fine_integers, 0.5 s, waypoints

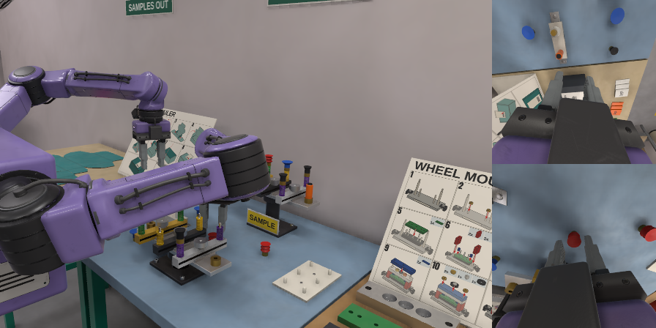R 517 -92 53, 0 0 -100, 54 -84 0, 36. L 493 146 172, 0 -1 -100, -96 27 0, 38. Base. Camera -80 -779 477, 69 67 -27, 70 -71 4
51715,-9190,5308,-30119,-8925,-75,3638,49264,14642,17156,19002,-24987,72,3807,0,0,0

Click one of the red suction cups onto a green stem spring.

51623,-9192,2074,-30123,-8925,26,3638,49258,14649,17151,19001,-24985,71,3807,17,2,-3
